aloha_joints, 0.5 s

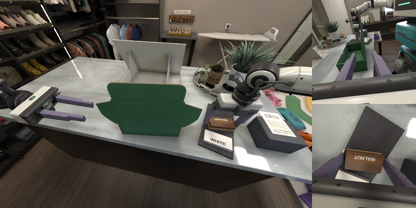R joints 113 60 -118 113 -87 75 58, 440 -294 24, 8 -1 -100, -13 -99 0, 120. L joints 80 81 -92 94 -12 77 -102, 398 244 157, -4 -98 -20, -100 5 -3, 50. Torso joints 382. Base. Head 0 45. Camera 152 0 434, 71 0 -70, 0 -100 0
[1.395, 1.412, -1.610, 1.637, -0.208, 1.345, -1.777, 0.39, 1.965, 1.045, -2.068, 1.966, -1.522, 1.313, 1.004, 0.94, 0.382, 0.000, 0.000, 0.000, 0.001, 0.779]

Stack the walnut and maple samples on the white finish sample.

[1.395, 1.411, -1.610, 1.637, -0.208, 1.345, -1.777, 0.39, 1.964, 1.043, -2.066, 1.963, -1.520, 1.314, 1.002, 0.85, 0.382, 0.000, 0.000, 0.000, 0.001, 0.779]
